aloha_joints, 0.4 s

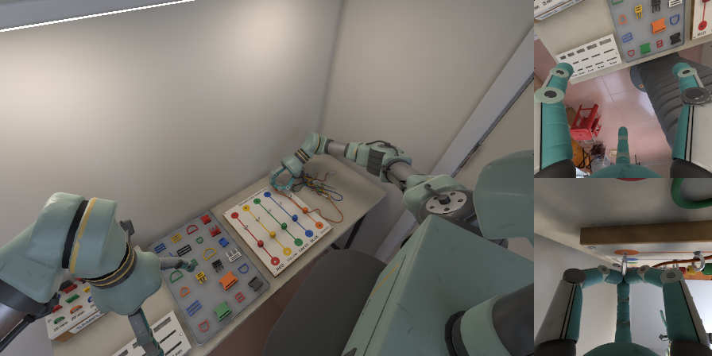R joints 44 55 -54 55 -71 78 0, 550 -371 806, 31 77 -57, -72 58 39, 2, tips 0 -9 133, 9 6 133, -6 4 133. L joints 111 42 -93 120 -108 112 -49, 405 171 1071, 0 0 -100, 0 -100 0, 142, tips 0 82 147, 71 -41 147, -71 -41 147. Torso joints 365. Base. Camera 159 149 1537, 43 -54 -73, -78 -62 -1
[1.931, 0.727, -1.622, 2.091, -1.884, 1.955, -0.847, 1.00, 0.000, 0.082, 0.147, 0.071, -0.041, 0.147, -0.071, -0.041, 0.147, 0.770, 0.951, -0.950, 0.959, -1.242, 1.367, 0.008, 0.02, 0.000, -0.009, 0.133, 0.009, 0.006, 0.133, -0.006, 0.004, 0.133, 0.365, 0.000, 0.000, 0.000]

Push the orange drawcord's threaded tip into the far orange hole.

[1.931, 0.727, -1.622, 2.091, -1.884, 1.955, -0.847, 1.00, 0.000, 0.082, 0.147, 0.071, -0.041, 0.147, -0.071, -0.041, 0.147, 0.771, 0.945, -0.952, 0.940, -1.241, 1.377, -0.009, 0.00, 0.000, -0.006, 0.131, 0.006, 0.004, 0.131, -0.004, 0.003, 0.131, 0.365, 0.000, 0.000, 0.000]
